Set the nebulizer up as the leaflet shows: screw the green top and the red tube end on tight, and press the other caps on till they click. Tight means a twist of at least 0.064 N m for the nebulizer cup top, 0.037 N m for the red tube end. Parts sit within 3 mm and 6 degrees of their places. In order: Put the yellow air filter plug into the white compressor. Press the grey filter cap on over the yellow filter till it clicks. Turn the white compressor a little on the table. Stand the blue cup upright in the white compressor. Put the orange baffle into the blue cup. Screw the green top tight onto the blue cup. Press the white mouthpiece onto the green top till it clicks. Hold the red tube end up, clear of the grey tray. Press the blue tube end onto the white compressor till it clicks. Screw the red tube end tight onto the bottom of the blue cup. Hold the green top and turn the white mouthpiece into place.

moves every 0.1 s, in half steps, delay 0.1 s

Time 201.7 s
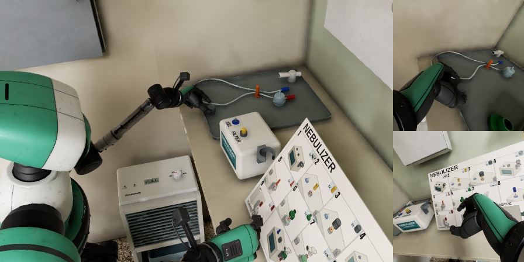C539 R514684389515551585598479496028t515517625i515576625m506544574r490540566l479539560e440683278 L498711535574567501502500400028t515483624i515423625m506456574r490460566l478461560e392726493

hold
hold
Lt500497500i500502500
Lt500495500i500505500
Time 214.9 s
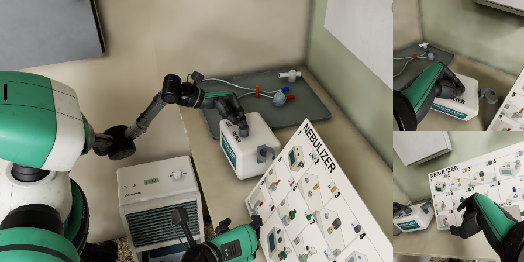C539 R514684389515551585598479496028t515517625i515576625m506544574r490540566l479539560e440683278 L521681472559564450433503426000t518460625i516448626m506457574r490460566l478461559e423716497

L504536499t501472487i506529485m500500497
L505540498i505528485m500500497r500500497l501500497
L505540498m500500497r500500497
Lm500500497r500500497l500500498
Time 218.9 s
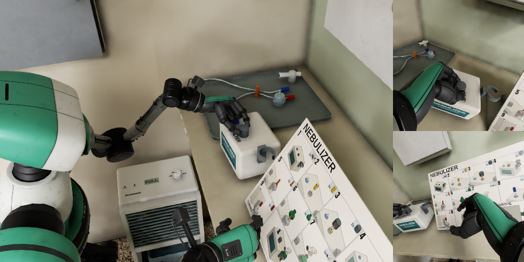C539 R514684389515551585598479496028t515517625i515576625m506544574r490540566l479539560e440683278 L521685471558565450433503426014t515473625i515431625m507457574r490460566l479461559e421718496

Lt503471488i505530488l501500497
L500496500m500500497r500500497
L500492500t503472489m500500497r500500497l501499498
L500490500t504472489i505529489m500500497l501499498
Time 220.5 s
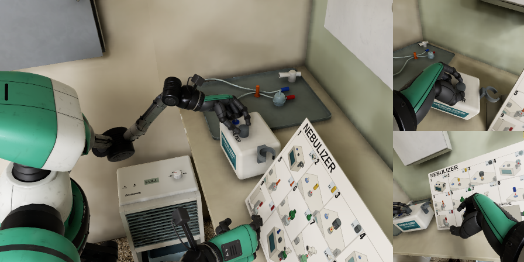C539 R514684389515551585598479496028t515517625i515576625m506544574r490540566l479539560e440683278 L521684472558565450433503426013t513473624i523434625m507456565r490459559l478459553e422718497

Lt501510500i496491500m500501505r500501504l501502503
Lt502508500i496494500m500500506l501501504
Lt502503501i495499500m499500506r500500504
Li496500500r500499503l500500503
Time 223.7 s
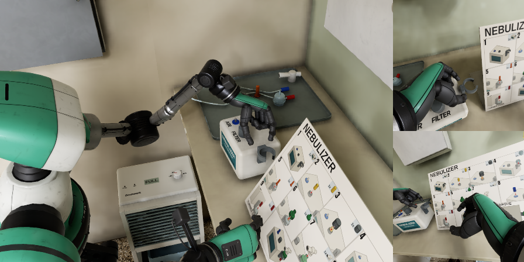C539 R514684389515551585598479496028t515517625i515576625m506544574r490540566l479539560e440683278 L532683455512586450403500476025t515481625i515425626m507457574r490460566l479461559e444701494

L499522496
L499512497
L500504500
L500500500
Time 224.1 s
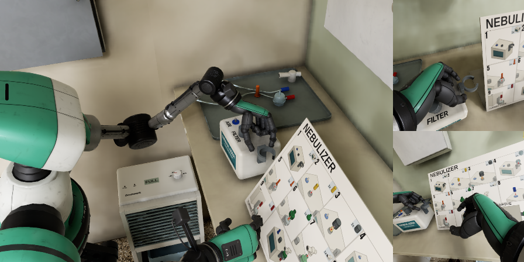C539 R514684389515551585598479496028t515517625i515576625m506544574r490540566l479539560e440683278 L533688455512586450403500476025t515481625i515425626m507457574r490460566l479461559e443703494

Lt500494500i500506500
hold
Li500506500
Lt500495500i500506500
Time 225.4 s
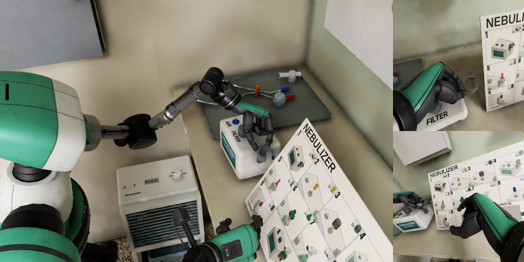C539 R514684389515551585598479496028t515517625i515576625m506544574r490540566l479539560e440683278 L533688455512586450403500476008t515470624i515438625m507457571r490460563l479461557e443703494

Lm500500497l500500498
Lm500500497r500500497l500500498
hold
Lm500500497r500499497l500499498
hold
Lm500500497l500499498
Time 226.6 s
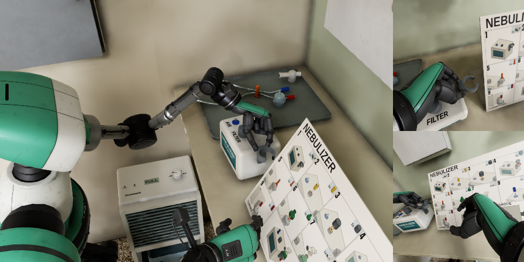C539 R514684389515551585598479496028t515517625i515576625m506544574r490540566l479539560e440683278 L533688455512586450403500476008t516470624i515438625m507455563r490458556l478458551e443703494

L484496499500512500500
L480496497500514500500
L477496494500516500500
L477496494500516500500
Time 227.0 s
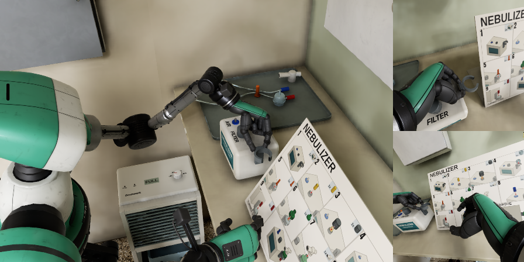C539 R515684389515551585598479496028t515517625i515576625m506544574r490540566l479539560e440683278 L531688454509586449401500483008t516470624i515437626m507455563r490458556l478458551e442704495

L479496495500514500500
hold
L492496499500504500500
hold
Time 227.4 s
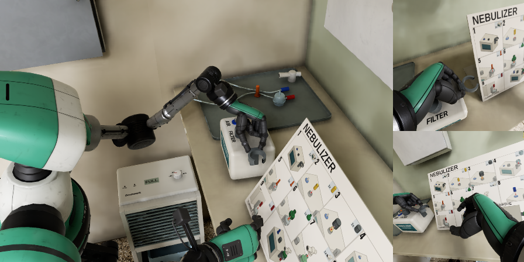C539 R514684389515551585598479496028t515517625i515576625m506544574r490540566l479539560e440683278 L528688453505586449400500491008t515470624i515437626m507455563r490458556l478458551e441704495

hold
L484496499500512500500
L471496498500522500500
L463496498498526499500
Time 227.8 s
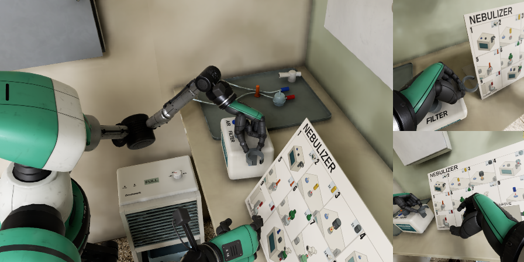C539 R514684389515551585598479496028t515517625i515576625m506544574r490540566l479539560e440683278 L526688452503586449400500494008t515469624i515437626m507455563r490458556l478458551e441704495

L461496497498528499500
L462496500500528500500
L466496501500524500500
L478496503500516500500
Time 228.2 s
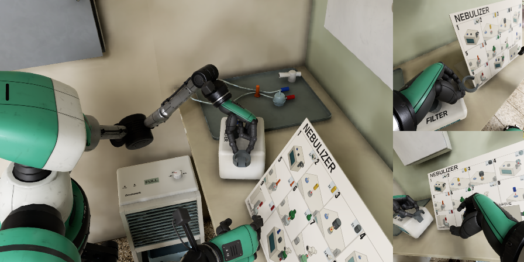C539 R514684389515551585598479496028t515517625i515576625m506544574r490540566l479539560e440683278 L518688451493586449401500515008t515469624i515437626m507455563r490458556l478458551e439705497

L489496502
hold
hold
Lt502474490i505527489r500499500
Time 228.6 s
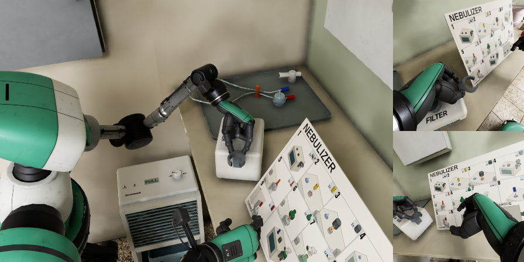C539 R514684389515551585598479496028t515517625i515576625m506544574r490540566l479539560e440683278 L516688451490586449402500520008t515470624i515437626m507455563r490458556l478458551e438705497

Lt500491497i501510497
Lt500501500i500499500r500501500
Lt500501500i500499500r500501500
Lt500501500i500499500
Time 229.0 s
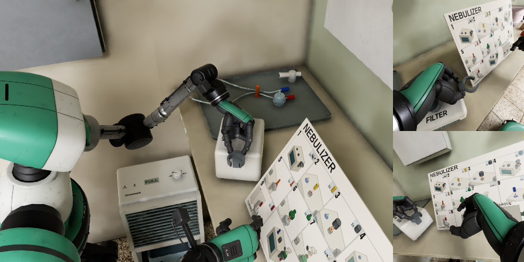C539 R514684389515551585598479496028t515517625i515576625m506544574r490540566l479539560e440683278 L516688451490586449402500520011t515471624i515435626m507455563r490458556l478458551e438705497

Lt500502500i500499500
Lt500505500i500495500m500500502r500500501l500501501
Lt500508500i500491499m500501505r500502503
Lt500506500i500494499m499500506r500501506l501502505
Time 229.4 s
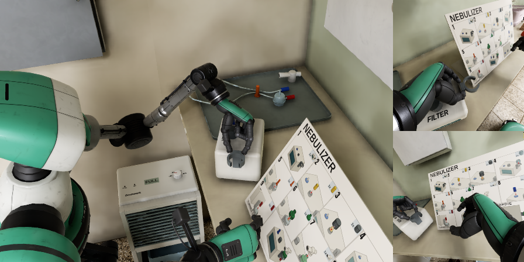C539 R514684389515551585598479496028t515517625i515576625m506544574r490540566l479539560e440683278 L516687452490586449402500520016t515475624i515432626m507455564r490459557l478459551e438705497

Lt500503500m499500506r500501504l501501504
Lm500500506r500500503
Li500501500m500501504r500500502l501501503
Lt500499500m500500502r500500502
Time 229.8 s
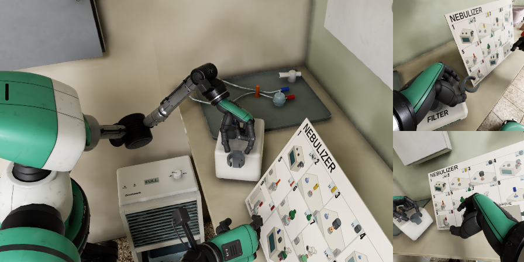C539 R514684389515551585598479496028t515517625i515576625m506544574r490540566l479539560e440683278 L516687452490586449402500520023t515479624i515427625m506456572r490460562l478460555e438705497

Lm500500501r500500502l500501503
Lm500500501r500500502l500500502
Lr500500502
hold
hold
L499500497
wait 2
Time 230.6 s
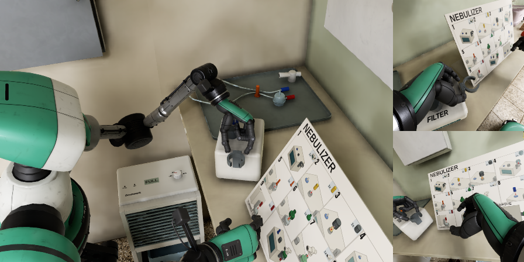C539 R514684389515551585598479496028t515517625i515576625m506544574r490540566l479539560e440683278 L516687452490586449402500520021t515479624i515428625m506457574r490460566l479461559e438705497

L500500500
hold
L504500499
L511500498
L518498498
L520498496
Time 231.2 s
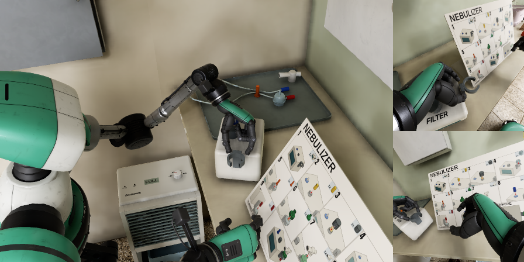C539 R514684389515551585598479496028t515517625i515576625m506544574r490540566l479539560e440683278 L517688451490586449402500520021t515479624i515428625m506457574r490460566l479461559e439705497

L516498497
hold
L504500499t501492499
Lt501490499
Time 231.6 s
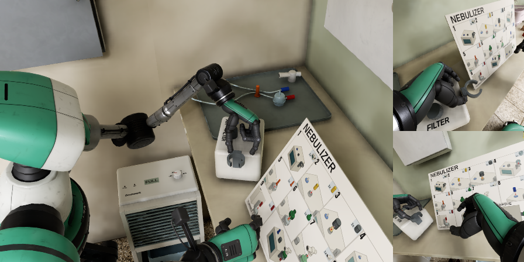C539 R514684389515551585598479496028t515517625i515576625m506544574r490540566l479539560e440683278 L520688451490586449402500520028t515485625i515428625m506457574r490460566l479461559e441704496

Lt501489499
L505500498t500488498
L510500497t500488498
L513500498t500488498
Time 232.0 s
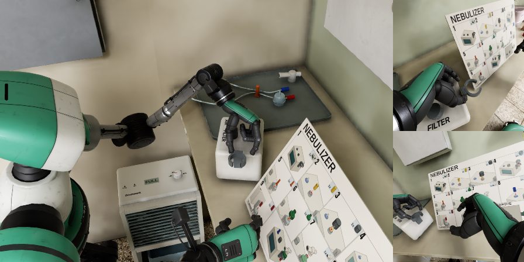C539 R514684389515551585598479496028t515517625i515576625m506544574r490540566l479539560e440683278 L520688451490586449402500520026t515484625i515428625m506457574r490460566l479461559e441704496

L515498499t500487498
L513498498
Lt499488498
Lt499489498
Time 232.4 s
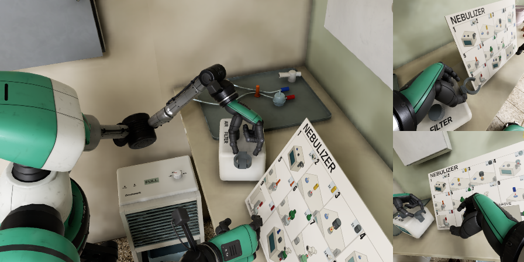C539 R514684389515551585598479496028t515517625i515576625m506544574r490540566l479539560e440683278 L522688450490586449402500520023t516480624i515428625m506457574r490460566l479461559e442703495

L503498503t498489498
hold
Lt498492499
Lt499494499
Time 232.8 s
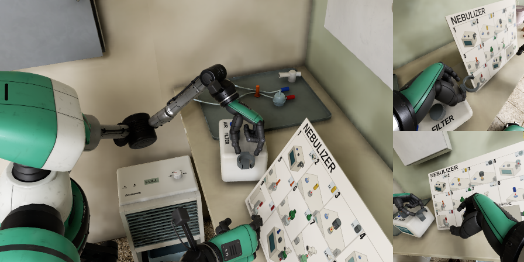C539 R514684389515551585598479496028t515517625i515576625m506544574r490540566l479539560e440683278 L523688450490586449402500520018t515476624i515428625m506457574r490460566l479461559e442703495

hold
Lt500497499
L500500500t501498500
L496500499500492500500t501500500
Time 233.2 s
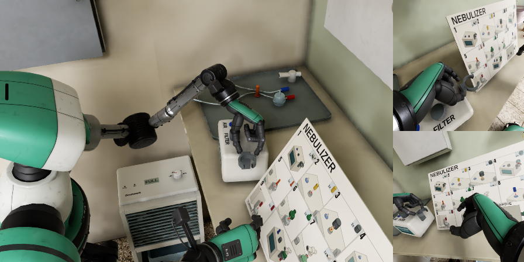C539 R514684389515551585598479496028t515517625i515576625m506544574r490540566l479539560e440683278 L523688450490586449402500520016t514473624i515428625m506457574r490460566l479461559e443703495

L492500497500484500500t502501500
L491500497500480500500t502502500
L492500499500482500500t501503500
L494500500500488500500t500504501
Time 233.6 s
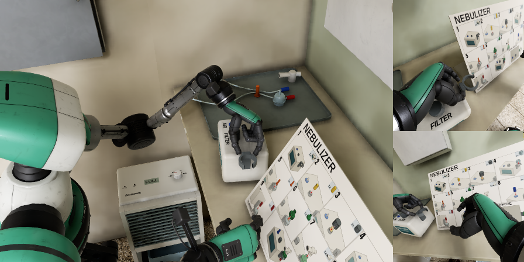C539 R514684389515551585598479496028t515517625i515576625m506544574r490540566l479539560e440683278 L522688450494586449401500513016t515474624i515428625m506457574r490460566l479461559e441704495

Lt500504501
hold
Lt500498500
Lt500494500i500504500
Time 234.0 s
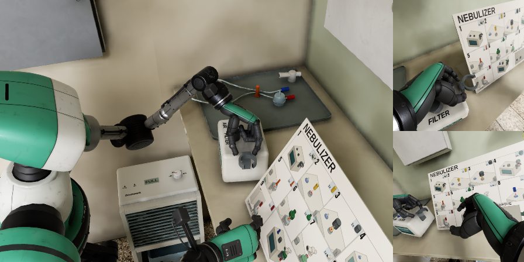C539 R514684389515551585598479496028t515517625i515576625m506544574r490540566l479539560e440683278 L521688450498586448400500506021t515478625i515428625m506457574r490460566l479461559e439705496

hold
Lt500495500i500504500
Lt500496500i500504500
Lt500496500i500504500
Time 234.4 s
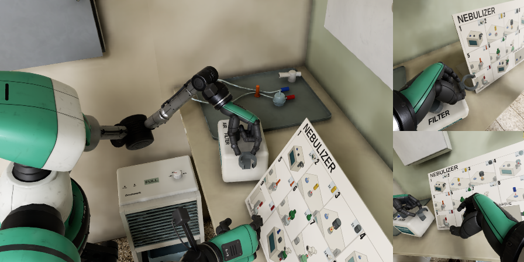C539 R514684389515551585598479496028t515517625i515576625m506544574r490540566l479539560e440683278 L521688450497586448400500506014t515473624i515431625m506457574r490460566l479461559e439705496

Lt500496500i500504500
Lt500496500i500499500
Lt500491497i501509497
Lt502479492i503522492m500500497r500499498l500499498
Lt504468485i506533485r500500497l501500497
Lt504468485i506533486m500500497r500500497l501499497
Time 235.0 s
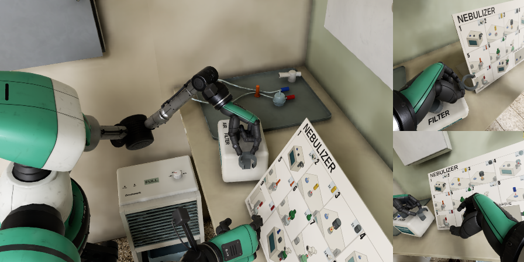C539 R514684389515551585598479496028t515517625i515576625m506544574r490540566l479539560e440683278 L521688450497586448400500506007t515468624i515434625m506457572r490460564l479461558e439705496

Lm500500497r500500497l501499498
Lm500500497r500500497l500500498
Lm500500497l500500498
Lm500500497r500500497l500500498
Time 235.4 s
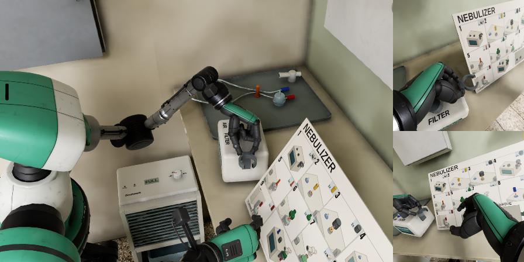C539 R514684389515551585598479496028t515517625i515576625m506544574r490540566l479539560e440683278 L521688450498586448400500506006t516467624i515435625m507456569r490460561l479460555e439705496

L495498502500506500500
L490498505500510500500m500500497r500499497l500499498
L486498510499514502500
L483498511499514502500
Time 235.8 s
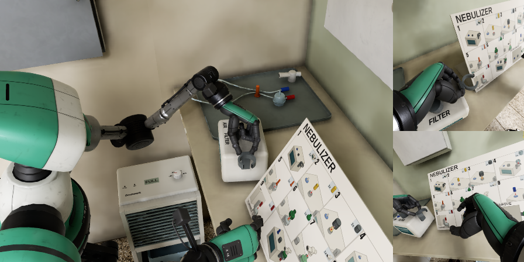C539 R514684389515551585598479496028t515517625i515576625m506544574r490540566l479539560e440683278 L521688450496586449400501509006t516466624i515434625m507456566r490460558l479460553e439705496

L483498513500514500500t502470486i506533485m500499498r500499499l500499499
L484498516500512500500
L491498514502508501500
Lr499499499
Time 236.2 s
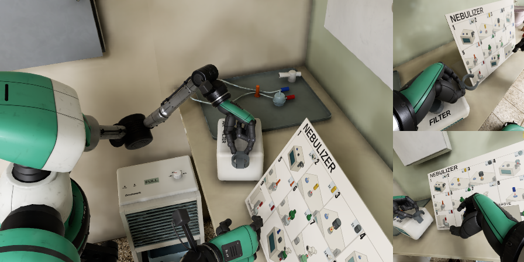C539 R514684389515551585598479496028t515517625i515576625m506544574r490540566l479539560e440683278 L517688451491586449402501519007t517467624i515434625m507455563r490458557l478458551e438705497

L501500511
L501500511499500502500
hold
hold
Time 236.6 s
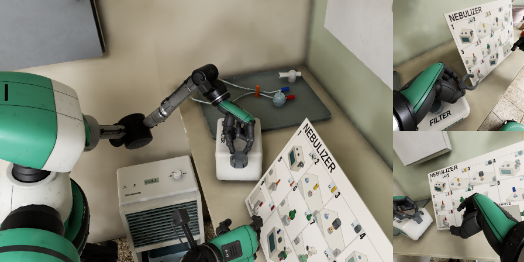C539 R514684389515551585598479496028t515517625i515576625m506544574r490540566l479539560e440683278 L517688451490586449402500520007t517467624i515435625m507455563r490458556l478458551e438705497

L494498511500502500500
L490498511500504500500t500469485r500499500
L490498509
hold
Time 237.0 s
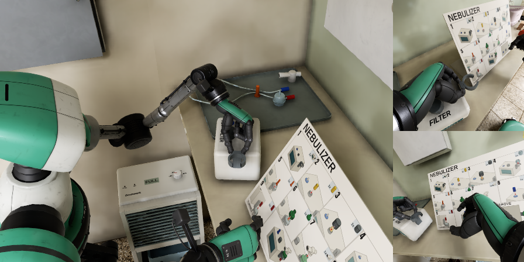C539 R514684389515551585598479496028t515517625i515576625m506544574r490540566l479539560e440683278 L515688452489586449403501522007t517467624i515435625m507455563r490457556l478458551e438705497

hold
L500498506502500501500
hold
L501498504
L501500503t500476490i504525490
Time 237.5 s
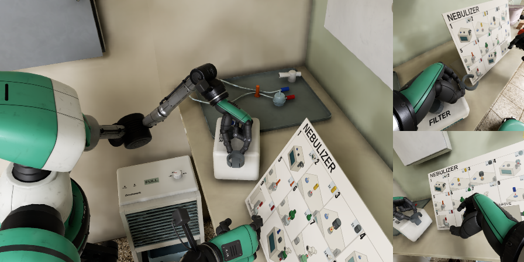C539 R514684389515551585598479496028t515517625i515576625m506544574r490540566l479539560e440683278 L515688452489586450403500523007t516467624i515435625m507455563r490457556l478458551e438705498

L502500501t500491498i502509498
Lt501500500i500499500
Lt500501500i500498500
Lt500501499i500498500
Lt500501499i500498500
Lt499506500i500495500m500500502r500501501l500501501
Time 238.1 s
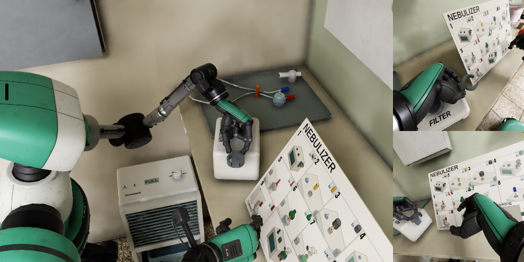C539 R514684389515551585598479496028t515517625i515576625m506544574r490540566l479539560e440683278 L515688452489586450403500522011t516471624i515433625m507455563r490457556l478458551e438705497

Lt499508500m500501506r500500503l500500503
Lt499506500i500498500r500501504l501502505
Lt499502500i500501500m500500506l501501503
Lm500500506r500503504
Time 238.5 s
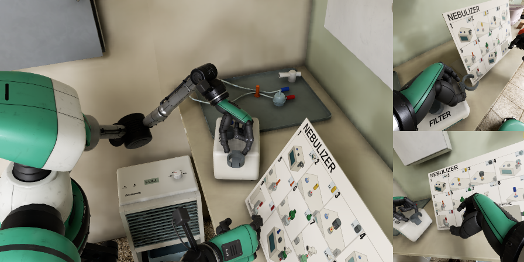C539 R514684389515551585598479496028t515517625i515576625m506544574r490540566l479539560e440683278 L515688452489586450403500522020t515477624i515428625m507456568r490458559l478459554e438705497

Lr500502504l501501503
hold
Lr500500502
Lr500500502l500500502
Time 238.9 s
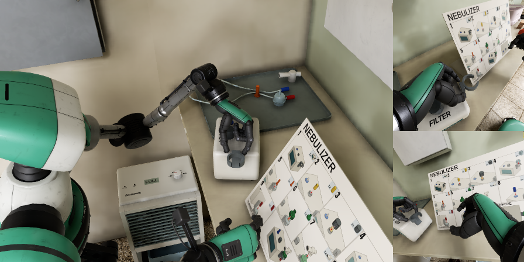C539 R514684389515551585598479496028t515517625i515576625m506544574r490540566l479539560e440683278 L515688452489586450403500522019t515477624i515429625m507457574r490460564l479461558e438705497

L499494502
L501474504
L503454510499498502500t500504500i500496500
L513448517499490504500t500509500i500490500
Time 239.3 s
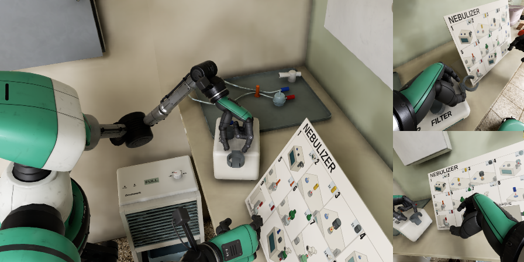C539 R514684389515551585598479496028t515517625i515576625m506544574r490540566l479539560e440683278 L515686452489586450403500522019t515477624i515429625m507457574r490460566l479461559e439704498

L524458523500478506500
L533474526499470510500
L537490528498464512500
L538498530498462512500
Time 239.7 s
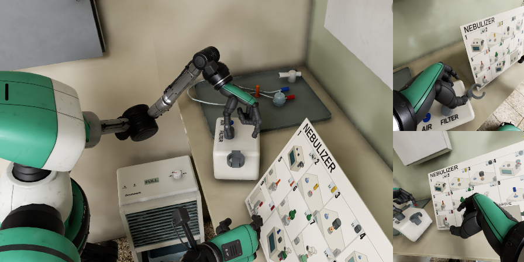C539 R514684389515551585598479496028t515517625i515576625m506544574r490540566l479539560e440683278 L520678456491585448401496509032t515486624i515420625m507456574r490460566l479461560e443698498

L538500532499462510500
L537500534499460510500
L536504536499460508500
L536504538500460506500
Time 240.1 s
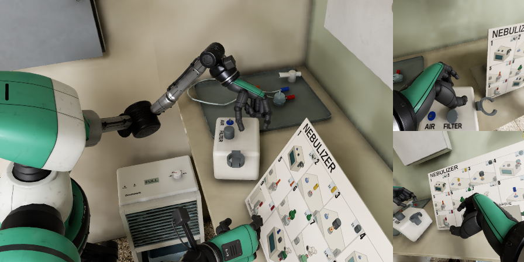C539 R514684389515551585598479496028t515517625i515576625m506544574r490540566l479539560e440683278 L529677464500583445403486479033t515486624i515420625m507456574r490460566l479461560e445694498

L534508542500460506500
L534508543501460504500
L532510547501460503500
L532510549500460500500
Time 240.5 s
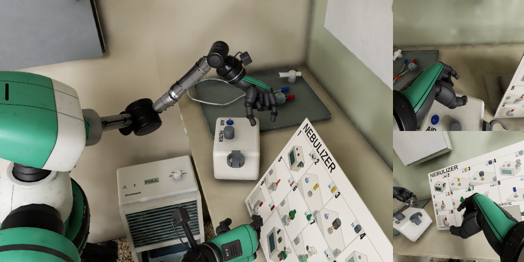C539 R514684389515551585598479496028t515517625i515576625m506544574r490540566l479539560e440683278 L537679473512583446414482453033t515486624i515420625m507456574r490460566l479461560e447692498

L528510552500460500500
L525510555501460498500
L525512557501460498500
L524514559501460496500e495496507
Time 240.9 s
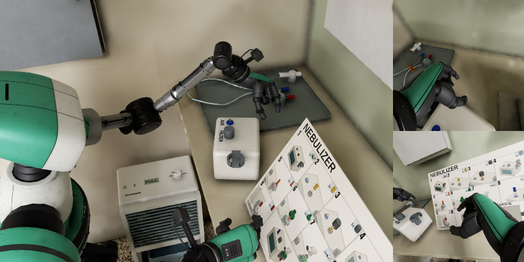C539 R514684389515551585598479496028t515517625i515576625m506544574r490540566l479539560e440683278 L543681484527583451431482430033t515486624i515420625m507456574r490460566l479461560e447691498

L523514563504460495500
L519514566505460493500
L517514567503462491500
L514514570504462489500
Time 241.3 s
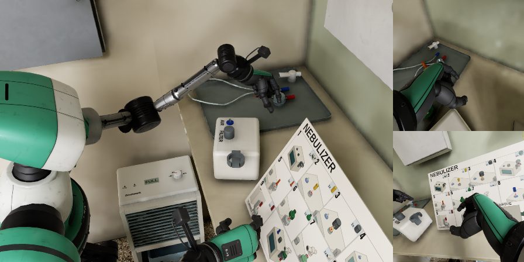C539 R514684389515551585598479496028t515517625i515576625m506544574r490540566l479539560e440683278 L549685498542582463453485413033t515486624i515420625m507456574r490460566l479461560e446691499

L512516574504462489500
L511516573505462487500
L508516575505462485500
L504516575506464483500
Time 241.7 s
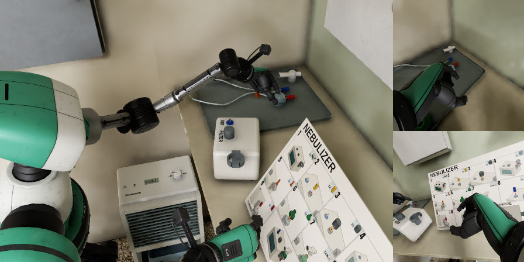C539 R514684389515551585598479496028t515517625i515576625m506544574r490540566l479539560e440683278 L552688513558579478476491403033t515486624i515420625m507456574r490460566l479461560e445692500

L500516578508464482500
L498518580508466482500e484508509
L498520580509466480500e487508508
L505532572508470482500e494510500
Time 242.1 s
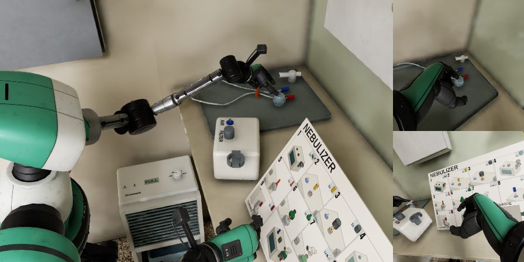C539 R514684389515551585598479496028t515517625i515576625m506544574r490540566l479539560e440683278 L553691531570571498500497400033t515486624i515420625m507456574r490460566l479461560e442694501

L514546558507476486500e503510492
L522548535503486491500
L523544514
L514526503
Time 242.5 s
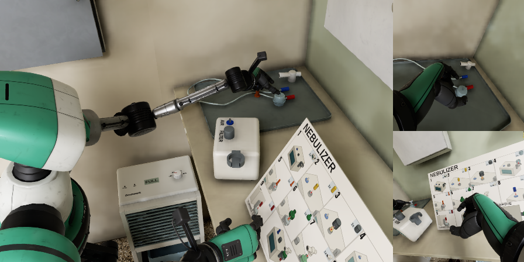C539 R514684389515551585598479496028t515517625i515576625m506544574r490540566l479539560e440683278 L556700542576564511514500401033t515486624i515420625m507456574r490460566l479461560e442696500

hold
hold
hold
hold
L503514503
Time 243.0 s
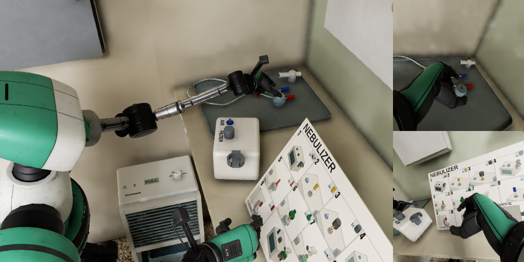C539 R514684389515551585598479496028t515517625i515576625m506544574r490540566l479539560e440683278 L557702542576564511515500401033t515486624i515420625m507456574r490460566l479461560e443696499

L506528508
L507534509
L510530508
L509526503
